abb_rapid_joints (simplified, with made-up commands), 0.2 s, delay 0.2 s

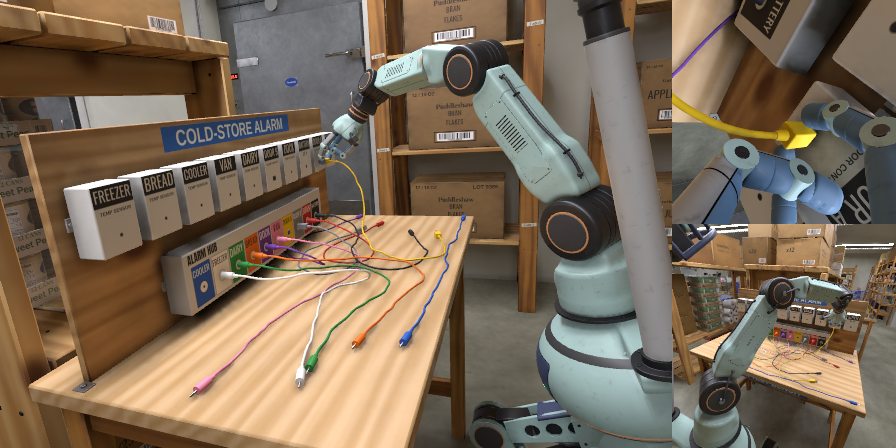R joints 38 20 67 36 55 -50, 606 -308 215, 61 1 -79, 79 1 61, 33, tips 0 28 102, 20 11 147, -19 11 146. Torso joints 81. Base. Camera 103 909 371, 37 -89 -26, -93 -36 -8
MoveAbsJ [37.7,20.1,67.3,36.2,54.9,-49.5], v10, fine, tool0;
g_MoveTo 33.1;
Set_thumb [0.0,28.1,102.2];
Set_index [20.4,10.8,146.6];
Set_middle [-19.5,11.2,146.4];
Set_torso [81.0];
Set_base [0.0,0.0,0.0];

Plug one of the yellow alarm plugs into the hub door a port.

MoveAbsJ [37.8,20.0,67.4,36.2,54.8,-49.6], v10, fine, tool0;
g_MoveTo 8.3;
Set_index [-4.6,-2.2,133.4];
Set_middle [4.7,-3.1,133.2];
